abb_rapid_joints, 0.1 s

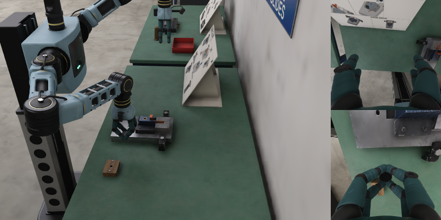R joints 85 81 -92 138 -96 86 -117, 330 -264 90, 0 -1 -100, 100 -9 0, 0, tips 20 -4 129, 19 6 131, -19 5 131, -19 -5 130. L joints 120 43 -97 91 -68 103 -41, 477 200 311, 0 0 -100, 0 -100 0, 112, tips 19 66 131, 19 -66 131, -19 -66 131, -19 66 131. Torso joints 676. Base. Camera 511 -1253 847, -2 84 -55, 100 2 -1
T_ROB_R: MoveAbsJ [84.6,81.0,-92.1,138.2,-96.3,86.0,-117.3], vmax, fine, tool0;
T_ROB_R: g_MoveTo 0.0;
T_ROB_R: Set_thumb [19.7,-3.5,129.3];
T_ROB_R: Set_index [18.6,5.5,130.8];
T_ROB_R: Set_middle [-18.6,4.6,130.8];
T_ROB_R: Set_ring [-18.6,-4.9,130.4];
T_ROB_L: MoveAbsJ [120.4,43.1,-97.4,90.6,-67.6,103.2,-41.4], vmax, fine, tool0;
T_ROB_L: g_MoveTo 111.7;
T_ROB_L: Set_thumb [18.6,66.1,131.0];
T_ROB_L: Set_index [18.6,-66.1,131.1];
T_ROB_L: Set_middle [-18.6,-66.1,131.1];
T_ROB_L: Set_ring [-18.6,66.1,131.0];
Set_torso [676.4];
Set_base [0.0,0.0,0.0];

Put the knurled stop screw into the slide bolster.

T_ROB_R: MoveAbsJ [86.4,71.9,-92.7,137.6,-95.4,86.5,-131.4], vmax, fine, tool0;
T_ROB_R: g_MoveTo 0.3;
T_ROB_R: Set_thumb [18.6,23.1,110.6];
T_ROB_R: Set_index [18.6,-35.1,94.8];
T_ROB_R: Set_middle [-18.6,-35.5,94.8];
T_ROB_R: Set_ring [-18.6,35.0,95.4];
T_ROB_L: MoveAbsJ [120.4,43.2,-97.4,90.7,-67.6,103.2,-41.3], vmax, fine, tool0;
